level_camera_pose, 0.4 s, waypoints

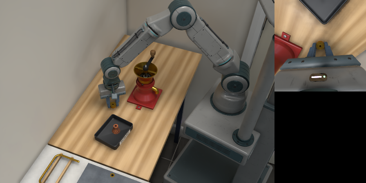R -107 1177 1029, 0 100 0, -96 0 -27, 28. Camera 1194, 0 73 69, 100 0 0
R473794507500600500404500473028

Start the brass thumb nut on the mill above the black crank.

R479758510500600501416500446000
